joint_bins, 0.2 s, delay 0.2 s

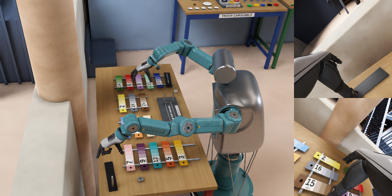R joints 125 29 -87 88 75 -83 60, 634 -126 185, 0 0 -100, 100 -1 0, 96, tips 15 -12 123, 21 106 124, 4 106 125. L joints 115 32 -35 19 34 -78 -3, 709 523 185, 0 0 -100, -94 -34 0, 72, tips 15 12 123, 16 -106 124, 6 -44 74. Torso joints 172. Base. Camera 443 1541 1333, 7 -79 -61, -99 -11 2

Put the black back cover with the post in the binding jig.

122 130 126 134 123 132 133 251 128 133 129 128 123 129 128 122 128 106 138 133 160 132 121 138 174 128 123 130 128 133 129 128 128 128 128 128 128 128
